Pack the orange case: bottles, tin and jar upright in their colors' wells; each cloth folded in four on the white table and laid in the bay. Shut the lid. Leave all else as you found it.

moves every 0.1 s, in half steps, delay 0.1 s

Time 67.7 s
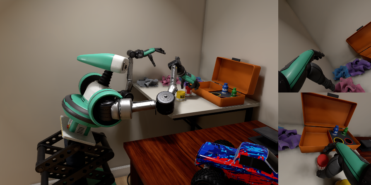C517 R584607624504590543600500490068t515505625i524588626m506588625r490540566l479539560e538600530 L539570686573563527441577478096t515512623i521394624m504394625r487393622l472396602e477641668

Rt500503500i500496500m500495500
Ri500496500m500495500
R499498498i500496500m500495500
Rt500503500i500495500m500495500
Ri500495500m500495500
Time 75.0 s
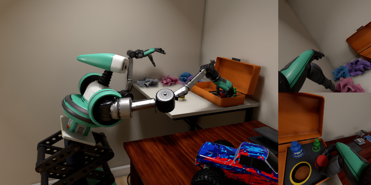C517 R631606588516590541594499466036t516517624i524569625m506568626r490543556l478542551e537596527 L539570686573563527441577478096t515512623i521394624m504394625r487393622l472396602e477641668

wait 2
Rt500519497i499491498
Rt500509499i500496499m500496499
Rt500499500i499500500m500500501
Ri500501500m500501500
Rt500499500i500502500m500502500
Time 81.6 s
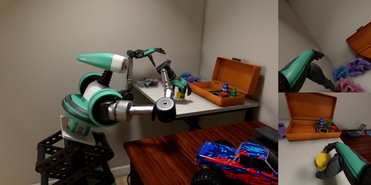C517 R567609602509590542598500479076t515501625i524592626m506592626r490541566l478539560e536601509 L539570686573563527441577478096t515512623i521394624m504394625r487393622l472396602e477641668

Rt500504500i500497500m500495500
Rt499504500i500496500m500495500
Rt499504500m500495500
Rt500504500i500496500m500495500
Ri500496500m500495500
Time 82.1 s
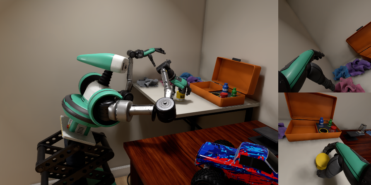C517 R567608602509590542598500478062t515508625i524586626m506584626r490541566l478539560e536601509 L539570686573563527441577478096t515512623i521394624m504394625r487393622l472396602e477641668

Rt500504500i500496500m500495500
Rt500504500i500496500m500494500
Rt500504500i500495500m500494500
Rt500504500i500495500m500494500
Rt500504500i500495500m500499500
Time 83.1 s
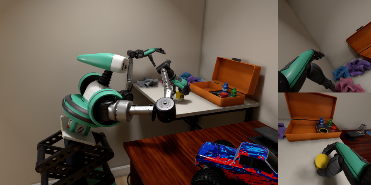C517 R567608602509590542598500478049t515511625i524575626m506576625r490541566l478539560e536601509 L539570686573563527441577478096t515512623i521394624m504394625r487393622l472396602e477641668

Rt501521497i499491498m500491498l501500497
Rt501521496i499490498m500490497r500500497l501500497
Rt501520497r500500497
Rl500500498
Rr500500497l500500498
R500494500
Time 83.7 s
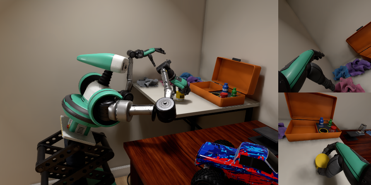C517 R567609602509590542598500478046t515514624i524575625m507575625r490540561l479539555e536601509 L539570686573563527441577478096t515512623i521394624m504394625r487393622l472396602e477641668

R500484500r500501497l500501498
R500472500
R502462499e499478506
R506454498503502501500r500501498l500501498e498474508
R513450498e499476513
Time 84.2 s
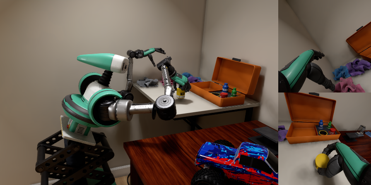C517 R568601602510590543598500478046t515514624i524575625m507575625r490541557l479540552e536597510 L539570686573563527441577478096t515512623i521394624m504394625r487393622l472396602e477641668

R526454500500502500500e499478517
R542460501500502500500m499490498r499501499l500501499e499482517
R557466503502502499500e500482522
R567472504501504497500
R570478504
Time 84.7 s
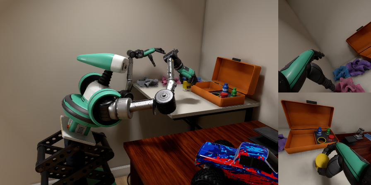C517 R579592603510590543597500476046t515514624i524575625m506575625r490543555l478542551e536593514 L539570686573563527441577478096t515512623i521394624m504394625r487393622l472396602e477641668

R573486505502504499500
R572494503502504499500
R570498504499504498500
R570498504499504498500
R572500503501504497500
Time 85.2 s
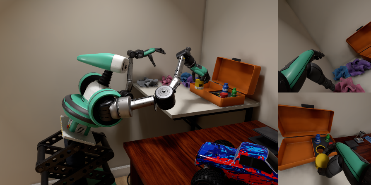C517 R600589604511590542596500473046t515514624i524575625m506575625r490543555l478542550e536590525 L539570686573563527441577478096t515512623i521394624m504394625r487393622l472396602e477641668

R570502502502504499500
R568502501502506499500
R562504503
R554508503501504497500
R544516502
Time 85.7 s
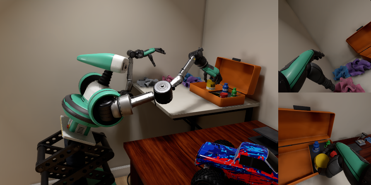C517 R616590605513590542595501470046t515514624i524575625m506575625r490543555l478542550e535588535 L539570686573563527441577478096t515512623i521394624m504394625r487393622l472396602e477641668

R533526500
R522530500
R512524500
R506512501
hold
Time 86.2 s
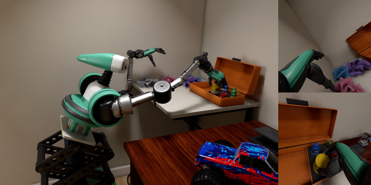C517 R623597606514589542595500469046t515514624i524575625m506575625r490543555l478542550e534589540 L540570686573563527441577478096t515512623i521394624m504394625r487393622l472396602e477641668

hold
R499498498
hold
R499500498
R498500501
R500504500t500520497
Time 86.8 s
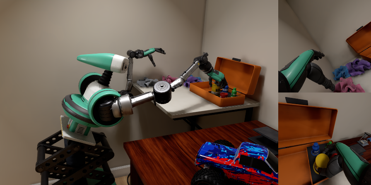C517 R623597606514589543595500469046t515514624i524575625m506575625r490543555l478542550e534590540 L539570686573563527441577478096t515512623i521394624m504394625r487393622l472396602e477641668

R500506500499500498500
R499508498
R499510498e505500492
R499510498e504500495
R498508501500500500500e502502496
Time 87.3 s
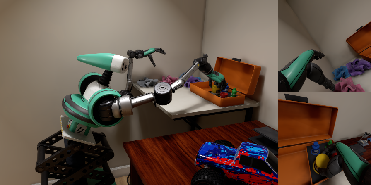C517 R624600606515590542595499469046t514514624i524575625m506575626r490543555l478542550e535591538 L540570686573563527441577478096t515512623i521394624m504394625r487393622l472396602e477641667

R499512498
R500512500
R499508498
R499508498
R499508498
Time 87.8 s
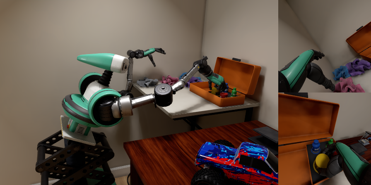C517 R624603606514590542595499469046t514514624i524575625m506575626r490543555l478542550e536592537 L540570686573563527441577478096t515512623i521394624m504394625r487393622l472396602e477641668

R498510501
R500510500
R499510498
R499510498
R499508498
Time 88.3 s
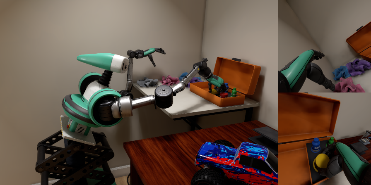C517 R624606606514590542595499469046t514514624i524575625m506575626r490543555l478542550e536594536 L539570686573563527441577478096t515512623i521394624m504394625r487393622l472396602e477641668

R500506500
R498506501
hold
R499498498
hold
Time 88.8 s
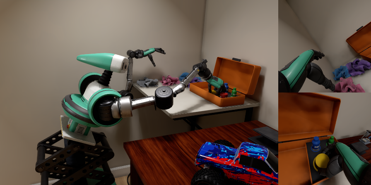C517 R624607606515590542595499469046t515514624i524575625m506575625r490543555l478542550e536595535 L539570686573563527441577478096t515512623i521394624m504394625r487393622l472396602e477641668

hold
hold
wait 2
Rt501514498i499493499m500492498
Rt500504500i500498500m500498500
Rt500499500i500501500m500501500
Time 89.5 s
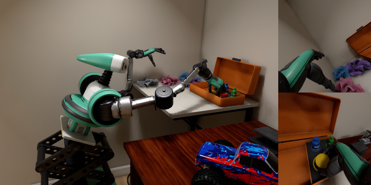C517 R623607606514590542595499469047t515513624i524576625m506575626r490543555l478542550e536595535 L539570686573563527441577478096t515512623i521394624m504394625r487393622l472396602e477641668

Rt500499500i500501500m500502500
Rt500499500i500502500m500502500
Rt500498500i500502500m500502500
Rt500496500i500506500m500506500r500499502l500499501
Rt500497500i500505500r500499504l500499503
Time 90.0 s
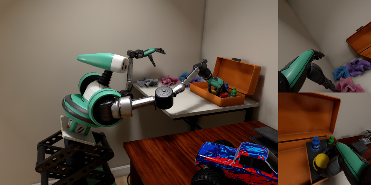C517 R623607605514590542595499469054t515510625i524579625m506579626r490542556l478542551e536595535 L539570686573563527441577478096t515512623i521394624m504394625r487393622l472396602e477641668

Rt500500499r500498507l501498506
Rt500502500l501499504
hold
Rr500500502l500500502
Rr500500502
Rr500500502
Rr500500502l501500502
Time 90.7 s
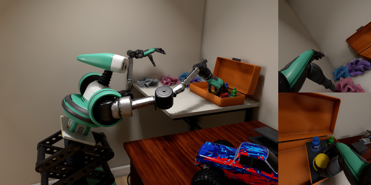C517 R623607606514590542595499469057t515511625i524583625m506583626r490540564l478540558e536595535 L539570686573563527441577478096t515512623i521394624m504394625r487393622l472396602e477641668

R500496500r500500502
R499484498
R498470497l500499501
R494456494
R485450495498498501500
R467454500495490503500
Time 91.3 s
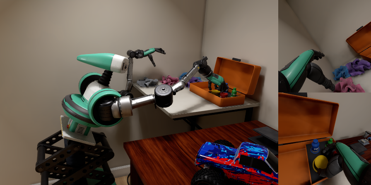C517 R623602605514590542595499469057t515511625i524583625m506583626r490540566l478539560e536592537 L539570686573563527441577478096t515512623i521394624m504394625r487393622l472396602e477641668

R449462507492484503500
R438474512492484503500
R436484516494486502500
R449492514497490502500
R468498509497494502500
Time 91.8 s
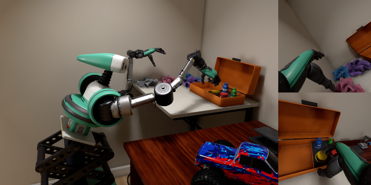C517 R610593607508592538598499480057t515511625i524583625m506583626r490540566l478539560e536590532 L539570686573563527441577478096t515512623i521394624m504394625r487393622l472396602e477641668

R483500504
R494500502
hold
hold
R499496498 L497496499
R494480499e497494507 L494480499e490484507
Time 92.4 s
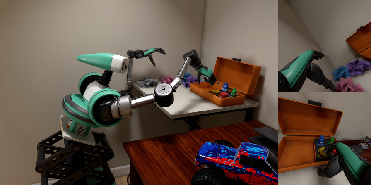C517 R605593608507593537598500483057t515511625i524583625m506583626r490540566l478539560e536590531 L539570686573563527441577478096t515512623i521394624m504394625r487393622l472396602e477641668

R494458499501500497500e489486517 L493460497501500497500e475464509
R492442498e481474526 L491444497e467448507
R492440498e478466531 L492442498e466442506
R497452499e476462530 L497448499e469444504
R503462501e476460525 L503458501e469450501
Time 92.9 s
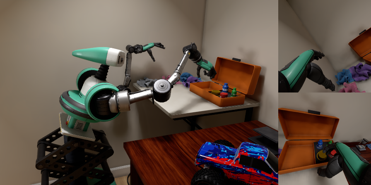C517 R604579607508592538598499483057t515511625i524583625m506583626r490540566l478539560e531582538 L538557685574562527442578478096t515512623i521394624m504394625r487393622l472396602e470627670

R504468502e477460523 L506466501e470456498
R502470503498500501500e475460524 L504468502e468458499
R503482501e477468523 L504478502e466466499
R504500502498500501500e483488518 L504494502499500503500e470482498
R504508502e493502512 L506506501e486494500
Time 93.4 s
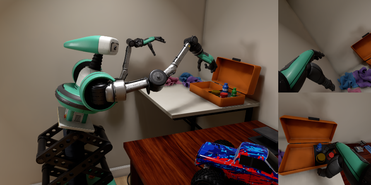C517 R605572607507593537598499483057t515511625i524583625m506583626r490540566l478539560e525574544 L539549685573563527441578478096t515512623i521394624m504394625r487393622l472396602e461617669

hold
hold
L497492499
hold
Le512504485
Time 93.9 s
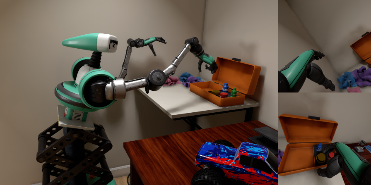C517 R605573608507593537598500483057t515511625i524583625m506583626r490540566l478539560e525574544 L540550686572564527440577478096t515512623i521394624m504394625r487393622l472396602e461617670

Le525508465
L502500499e533508455
Le533506455
hold
L499498498
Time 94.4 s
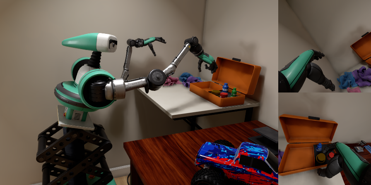C517 R605573608507593537598500483057t515511625i524583625m506583626r490540566l478539560e525574544 L540550686573563527441577478096t515512623i521394624m504394625r487393622l472396602e468619660

hold
hold
hold
R488500493503496501500
R475502488507492500500
R464504481510488501500
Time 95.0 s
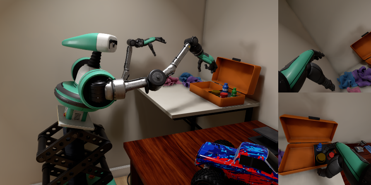C517 R604573607506592538599500485057t515511625i524583625m506583626r490540566l478539560e526578541 L539550686572563527441577478096t515512623i521394624m504394625r487393622l472396602e468619660

R450502475514482503500
R433502467518476502500
R419504460523472502500
R411506455523470502500
R411506455524468504500
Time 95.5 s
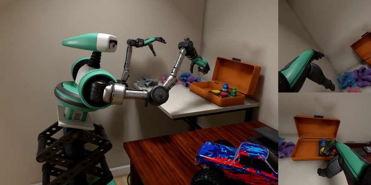C517 R589574600498586551600501501057t515511625i524583625m506583626r490540566l478539560e528594529 L539550686572563527441577478096t515512623i521394624m504394625r487393622l472396602e468619660

R412506457524468504500
R413506459524470504500
R425504466518474502500
R441504472514478503500
R461502480511484502500
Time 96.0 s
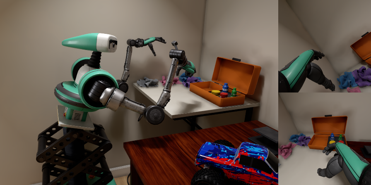C517 R566575589483574565596499527057t515511625i524583625m506583626r490540566l478539560e522613518 L539550686572563527441577478096t515512623i521394624m504394625r487393622l472396602e468619660

R475502488508490502500
hold
hold
R498498501
hold
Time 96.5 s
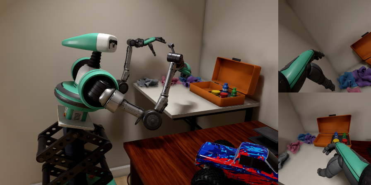C517 R560576586477570568594498534057t515511625i524583625m506583626r490540566l478539560e520618516 L539550686572563527441577478096t515512623i521394624m504394625r487393622l472396602e468619660

hold
R500500500e497496492 L500500500
R502502499e493494490 L500502500
Re487492492 Le487498487
R500502500500498500500e481490493 Le483496485
R498502501e475486490 L500500500e476492485
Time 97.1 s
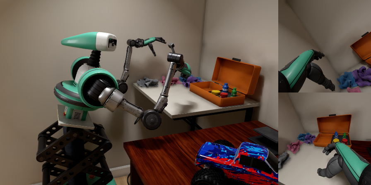C517 R560576586477570568594498534057t515511625i524583625m506583626r490540566l478539560e518616514 L540550686573563527441577478096t515512623i521394624m504394625r487393622l472396602e466618658

Re471484488 L500504500e470492484
Re468482488 Le468488480
Re466480489 Le465486480
R499502498e465476487 Le462484479
Re465474487 Le462482479
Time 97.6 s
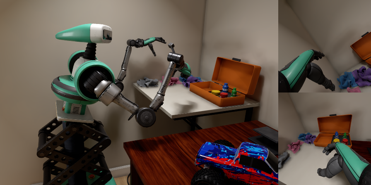C517 R560576586476570567594498535057t515511625i524583625m506583626r490540566l478539560e511612512 L540550686573563527441577478096t515512623i521394624m504394625r487393622l472396602e459615655

Re466474489 Le464480478
Re467474490 Le465478480
Re469472489 Le465478480
Re470472491 L498500501e466476481
Re473474491 Le470478484
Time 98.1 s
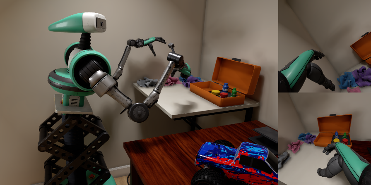C517 R560576586476570568594499535057t515511625i524583625m506583626r490540566l478539560e501603508 L540550686573563527441578478096t515512623i521394624m504394625r487393622l472396602e448608648

R497500499e478476493 Le476480485
Re482480495 L500500500e481484489
R500498500e486484497 Le486486493
Re492488498 L500498500
R500496500 L499496498
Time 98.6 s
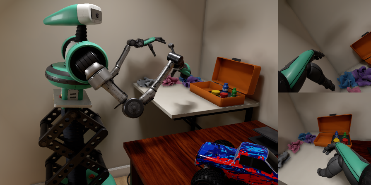C517 R560576586476570568594499535057t515511625i524583625m506583626r490540566l478539560e496599507 L539550686573563527441577478096t515512623i521394624m504394625r487393622l472396602e443605646

hold
L500498500
hold
hold
R499498498
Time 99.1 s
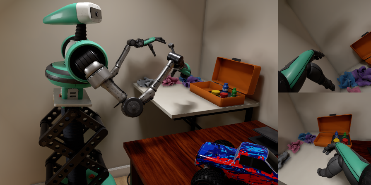C517 R560576586476570568594499534057t515511625i524583625m506583626r490540566l478539560e496598507 L539550686573563527441577478096t515512623i521394624m504394625r487393622l472396602e443604645

hold
Li501500500r500511501l500502501
Li502500500m501500500r500542494l502524507
Li502500500m502500500r502564467l506554496
Lr503551448l507561468
Lr502524456l504538454
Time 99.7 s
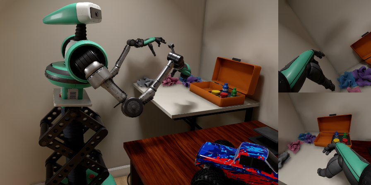C517 R560576586476570568594499534057t515511625i524583625m506583626r490540566l478539560e496598507 L539550686573563527441577478096t515512623i523394624m506394625r489457591l477450598e443604645

Lr501504479l502512463
Ll500500483
Li501502501r500499495l501500494
L501500497498498501500t500494501i501509501m500506500
L502504496498496504500t500489501i500514501m500512500e496496505
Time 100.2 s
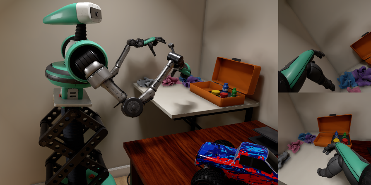C517 R560576586476570568594499534057t515511625i524583625m506583626r490540566l478539560e496598507 L539550686572563527441577477096t515512623i524395625m506394625r490460568l479461560e443604645

L504510495495494508500t500489501i500512500m500512500r500500499e497494509
L506514494493492512500t500487500i500510500m500512500e501492509
L509522492490490514500t500487500i500511500m500512500e505492508
L511528491488486518500t500487500i500511500m500512500e508488512
L512532490487484520500t500495500i500501500m500502500e508486516
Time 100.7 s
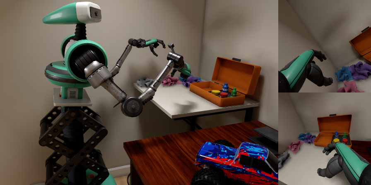C517 R560576586476570568594499534057t515511625i524583625m506583626r490540566l478539560e496598507 L541555684564572527436570468063t515493624i524416626m506413625r490460566l479461559e443602647

L512534490487482520500t501482499i499507500m500508499r500500498l500499498e510482520
L511538491487482520500t500497500i500502500m500504500r500500499l500499500e510482520
L512540492485484522500t500490499i500508499m500507499r500500499l500499500e510480520
L512544492485484522500t499505500i501499499m501500500r500500501l500500501e515480512
L512544492488484522500i500498500e518482505
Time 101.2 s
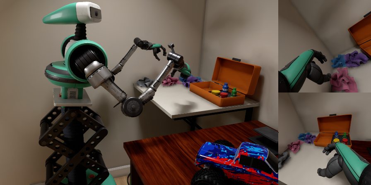C517 R560576586476570568594498534057t515511625i524583625m506583626r490540566l478539560e496598507 L544567682542587525430549448042t515480624i524424625m506422625r490460565l479460559e446597652

L513546491487484520500e517480508
L514548493485484522500e519480504
L513550494485484522500e522484493
L511552495485484522500e522484493
L511554495486482519500e517480503
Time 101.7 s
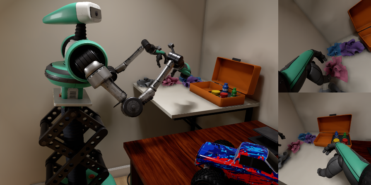C517 R560576586476570568594499534057t515511625i524583625m506583626r490540566l478539560e496598507 L547582680521596518432527432050t515485624i523420625m507421625r490460566l479461559e451592652

L511556498484480515500e513482506
L512560500483480514500e512482507
L512564500483480514500e512482504
L509558499484482513500e510482505
L506550498487486509500e508486502
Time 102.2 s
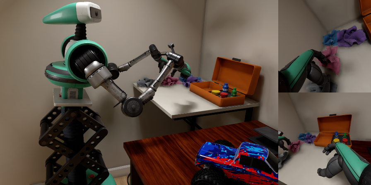C517 R560576586476570568594499534057t515511625i524583625m506583626r490540566l478539560e496598507 L549597679506600507442509419050t515485624i523420625m507421625r490460566l479461559e454588653

L506536501492490505500e508492497
L504524499495494503500
L502512499497496502500
hold
hold
